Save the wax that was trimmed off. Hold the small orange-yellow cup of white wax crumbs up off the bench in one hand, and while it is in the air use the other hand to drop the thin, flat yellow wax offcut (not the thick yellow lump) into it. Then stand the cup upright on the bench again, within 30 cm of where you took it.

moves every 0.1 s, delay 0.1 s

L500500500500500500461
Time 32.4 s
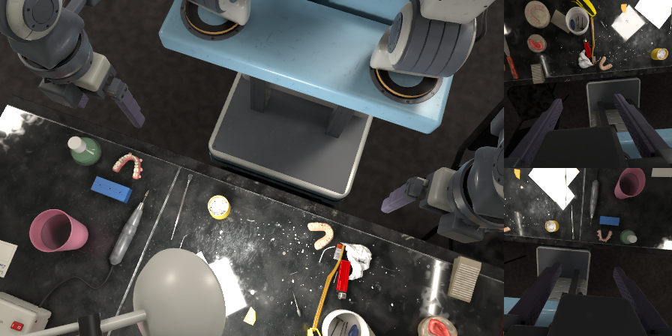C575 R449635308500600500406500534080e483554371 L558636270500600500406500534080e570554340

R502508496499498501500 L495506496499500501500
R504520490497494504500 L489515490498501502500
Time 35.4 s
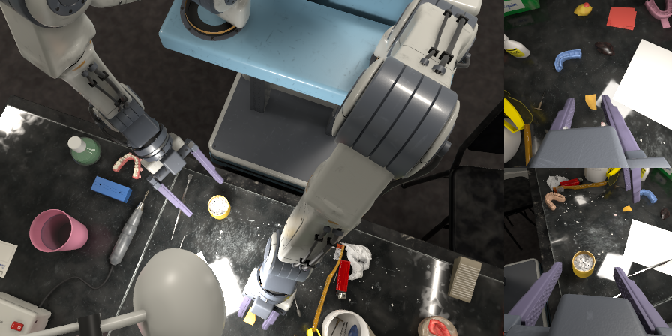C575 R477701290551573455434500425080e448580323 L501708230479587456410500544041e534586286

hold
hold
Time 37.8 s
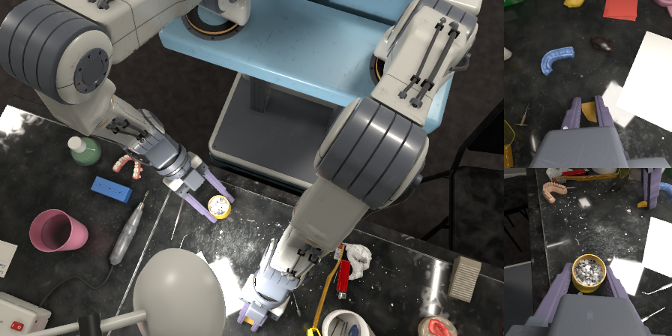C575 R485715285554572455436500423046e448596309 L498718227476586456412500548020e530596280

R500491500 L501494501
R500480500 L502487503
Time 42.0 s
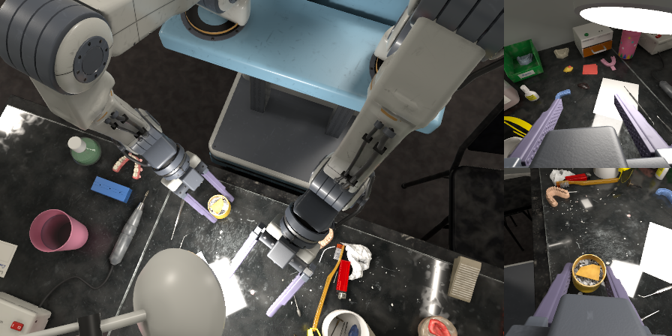C575 R485713285554572456437500422046e449593310 L500673242450561439422500563080e546566305

R500506500 L508499491
hold
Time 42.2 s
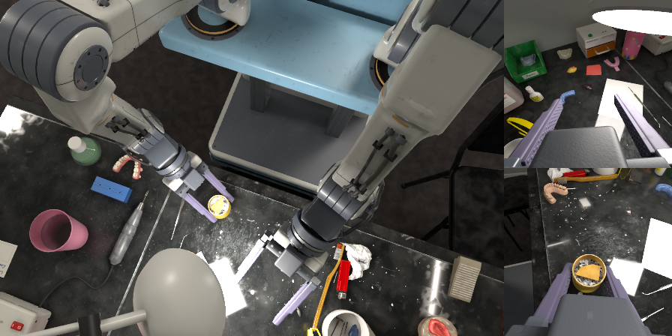C575 R485715285554572456436500423046e448595309 L502672239450561439422500563080e548566304

R500501500500500500516
hold
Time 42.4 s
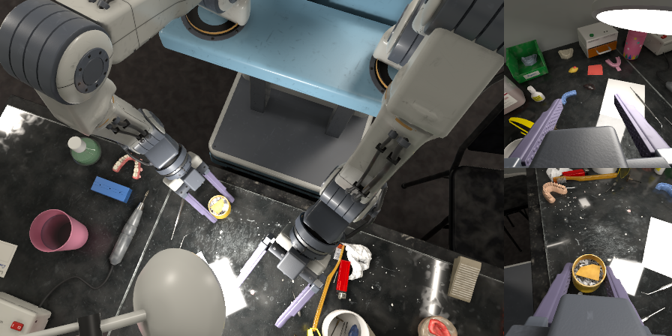C575 R485715285553572455436500423046e448596309 L503672239450561438422500563080e549566303

hold
hold
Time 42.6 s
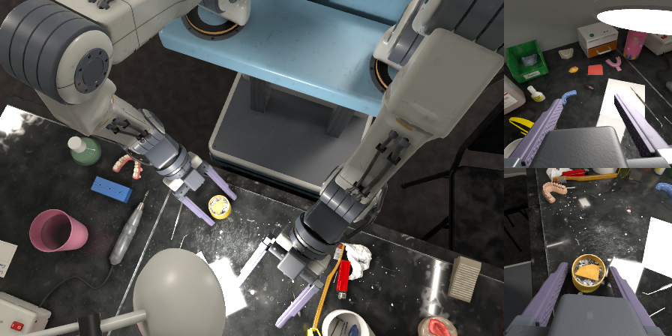C575 R485715285553572455436500423062e448596309 L503672239451561438422500563080e549566303

R499499501500500500518
R495491505
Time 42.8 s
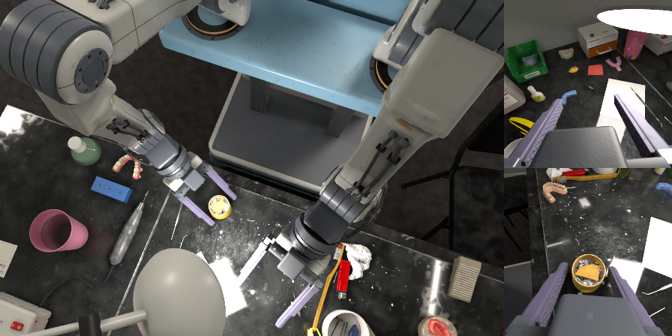C575 R485715285554572455436500423076e448596309 L503672239451561438422500562080e549566303

R489481510
R481465516
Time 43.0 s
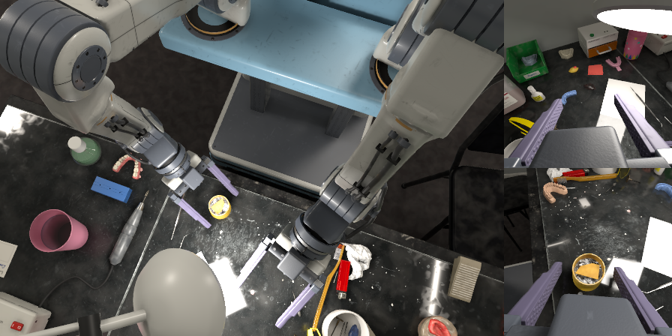C575 R484714286554572455436500423080e448596309 L503672239451561438422500562080e549566303

R476454520
R476450520
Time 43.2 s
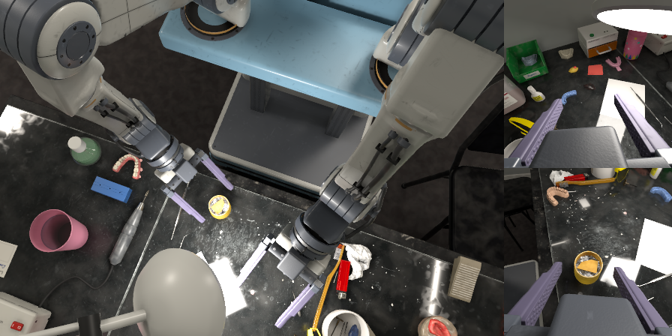C575 R480708288553572455436500423080e446591314 L503672239451561438422500563080e549566303

R480454518
R487469512
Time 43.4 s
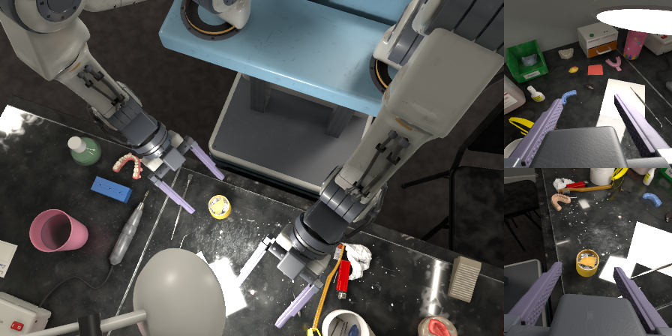C575 R476699292553572455436500423080e445582322 L503672239450561438422500563080e549566303

hold
hold
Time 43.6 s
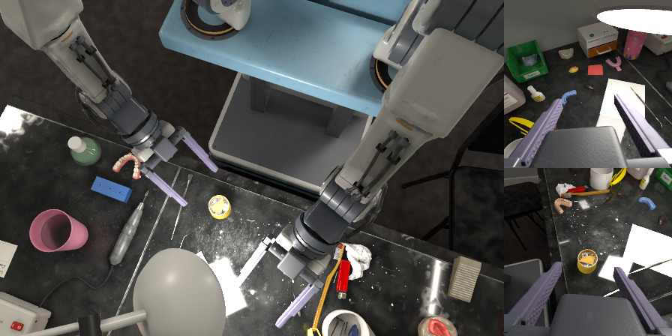C575 R474694294553572455436500423080e446576329 L503672239451561438422500563080e549566303

hold
hold
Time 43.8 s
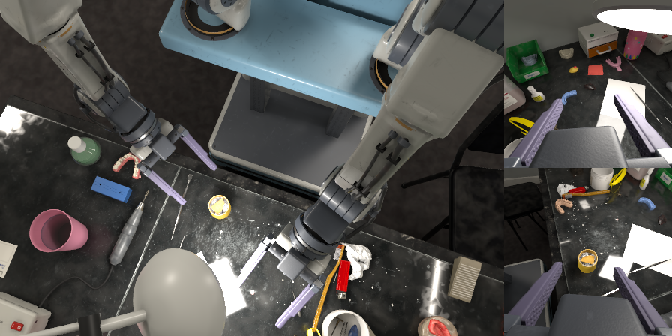C575 R474693294553572455436500423080e447575330 L503672239451561438422500562080e549566303

hold
hold
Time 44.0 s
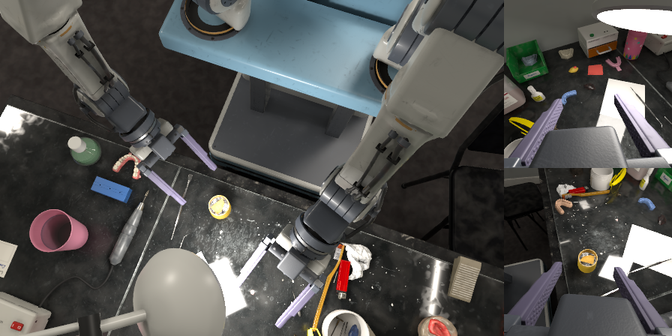C575 R474693294553572455436500423080e447575330 L503672239451561438422500562080e549566303

hold
hold
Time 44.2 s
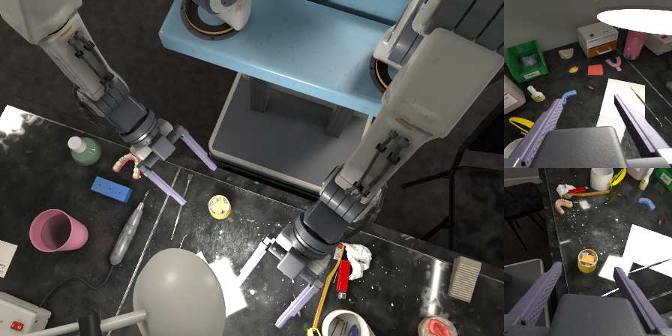C575 R474693294553572455436500423080e447575330 L503672239451561438422500563080e549566303

hold
hold
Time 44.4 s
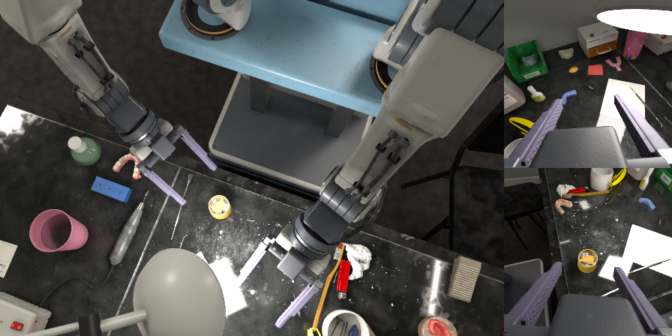C575 R474693294553572455436500423080e447575330 L503672239451561438422500563080e549566303

hold
hold
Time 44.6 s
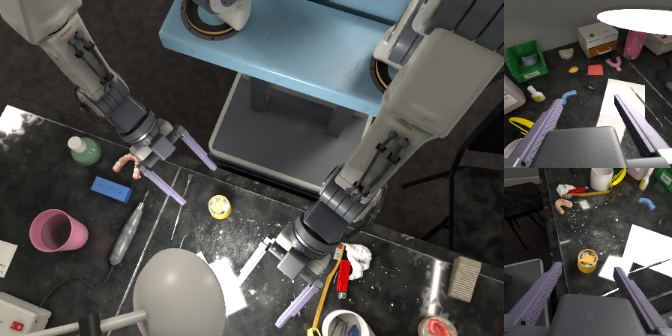C575 R474693294553572455436500423080e447575330 L503672239451561438422500563080e549566303

hold
hold
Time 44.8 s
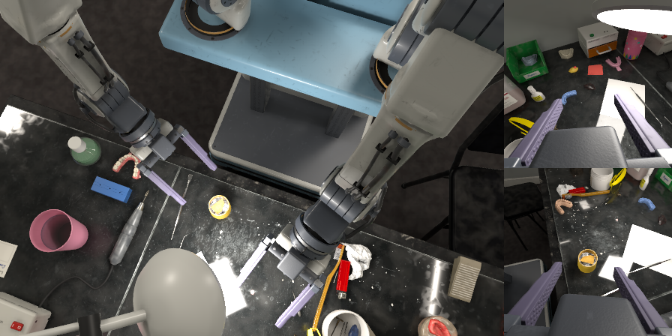C575 R474694294553572455436500423080e447575330 L503672239451561438422500563080e549566303

hold
hold
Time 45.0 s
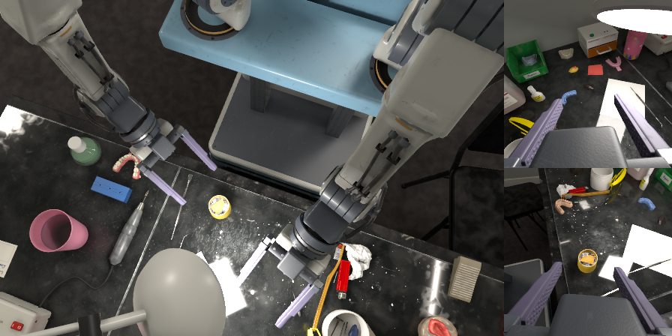C575 R474694294553572455436500423080e447575330 L503672239451561438422500563080e549566303

hold
hold
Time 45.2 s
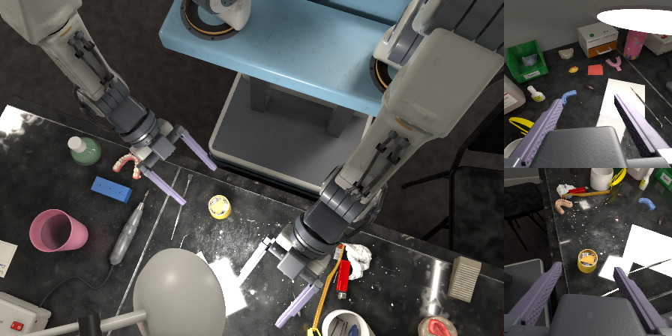C575 R474694294553572455436500423080e447575330 L503672239451561438422500563080e549566303

hold
hold
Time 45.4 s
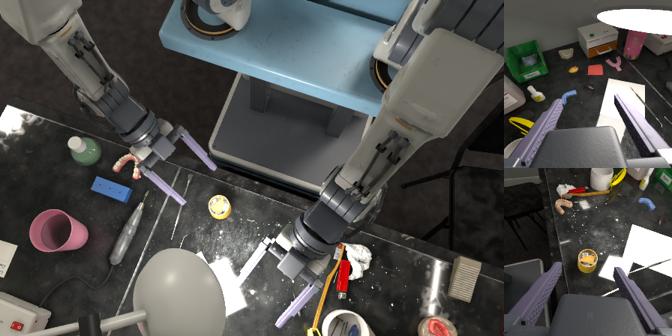C575 R474694294553572455436500423080e447575330 L503672239451561438422500563080e549566303

done
